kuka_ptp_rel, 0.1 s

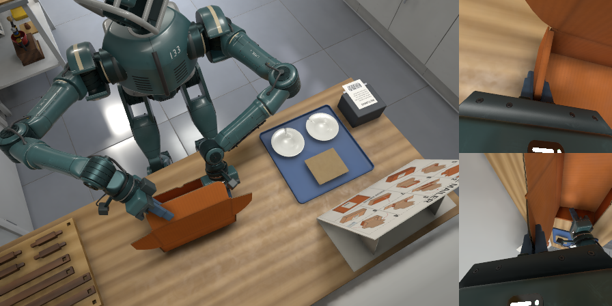R joints 106 40 -87 85 -77 63 -54, 591 -109 255, 44 51 -74, -85 -4 -53, 3. L joints 98 23 -109 99 -115 69 -93, 538 65 22, 48 2 -88, 5 -100 0, 9. Torso joints 262. Base. Camera 910 -34 1121, -44 14 -89, 36 93 -3

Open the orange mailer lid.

R: PTP_REL {A1 -0.93, A2 2.37, A3 -1.29, A4 5.56, A5 -9.14, A6 -6.62, A7 4.55}
R: GRIP(0.2)
L: PTP_REL {A1 0.01, A2 0.19, A3 -0.03, A4 -0.02, A5 0.00, A6 -0.10, A7 -0.19}
L: GRIP(6.4)
